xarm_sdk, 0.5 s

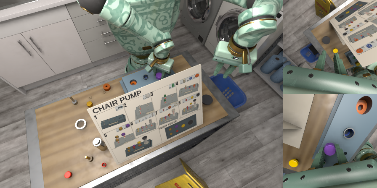R 374 8 80, 0 0 -100, -65 -76 0, 32. L 540 185 256, 0 -1 -100, -55 -84 1, 24. Base. Camera 817 -162 729, -48 8 -87, 22 98 -3
right.set_servo_cartesian([373.6, 8.2, 79.8, 179.9, 0.2, -40.6])
right.set_gripper_position(246)
left.set_servo_cartesian([540.1, 185.4, 255.7, 179.7, -0.2, -33.4])
left.set_gripper_position(183)
base.move(0.0, 0.0, 0.0)

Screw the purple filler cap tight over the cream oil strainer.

right.set_servo_cartesian([374.6, 8.5, 80.8, 180.0, -0.2, -31.6])
right.set_gripper_position(323)
left.set_servo_cartesian([540.5, 185.4, 255.5, 179.7, -0.2, -33.4])
